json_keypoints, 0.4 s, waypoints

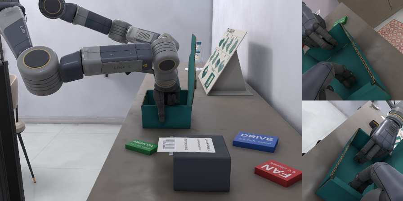R 541 -173 38, 1 6 -100, -1 100 6, 12, tips 14 30 125, 23 56 125, 6 57 124, -10 43 56, -21 41 53. L 537 9 19, 0 1 -100, -1 100 1, 66, tips 15 -6 125, 24 -88 125, 6 -85 126, -10 -40 66, -21 -39 59. Base. Camera 591 -1119 342, -8 96 -26, 100 8 -1
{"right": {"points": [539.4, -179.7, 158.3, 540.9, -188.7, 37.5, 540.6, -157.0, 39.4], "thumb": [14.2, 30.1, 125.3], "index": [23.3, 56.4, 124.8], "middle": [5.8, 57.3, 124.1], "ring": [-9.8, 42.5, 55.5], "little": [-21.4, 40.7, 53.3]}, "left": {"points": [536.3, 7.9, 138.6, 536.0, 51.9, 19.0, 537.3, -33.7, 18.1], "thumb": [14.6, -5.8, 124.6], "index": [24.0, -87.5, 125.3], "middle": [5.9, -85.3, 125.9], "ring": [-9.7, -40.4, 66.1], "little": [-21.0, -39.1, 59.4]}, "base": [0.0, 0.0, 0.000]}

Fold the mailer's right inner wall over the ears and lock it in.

{"right": {"points": [535.8, -183.7, 126.2, 529.9, -186.0, 5.9, 529.8, -166.1, 7.2], "thumb": [15.6, 39.3, 122.7], "index": [23.1, 54.6, 124.3], "middle": [6.3, 56.7, 124.0], "ring": [-10.2, 42.5, 57.8], "little": [-20.8, 40.7, 53.2]}, "left": {"points": [531.9, 8.2, 128.1, 531.0, 56.6, 10.0, 531.9, -30.6, 6.4], "thumb": [14.7, -5.9, 124.6], "index": [24.0, -87.8, 125.0], "middle": [6.4, -88.5, 126.7], "ring": [-10.0, -40.4, 65.5], "little": [-21.6, -39.0, 59.7]}, "base": [0.2, 0.1, 0.001]}
